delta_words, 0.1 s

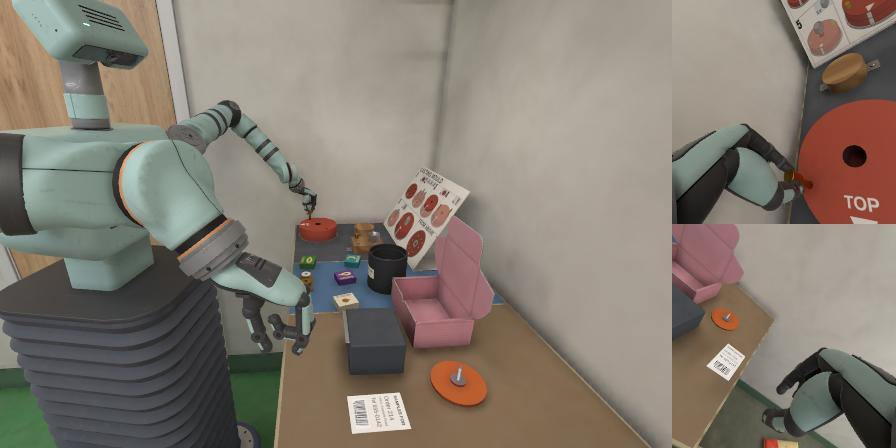R -58 245 270, 0 100 0, 99 0 -11, 11, tips 12 23 104, 13 56 105, 5 37 62. L -108 422 1243, 0 100 1, -69 0 -72, 3, tips 13 -27 104, 13 -48 105, 5 -38 53. Base. Camera 509, 0 36 93, 100 0 0

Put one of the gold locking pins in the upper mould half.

R right 0 open 1t500500500i500500500m500500500 L down 6 close 3t501486495i503514495m500501501
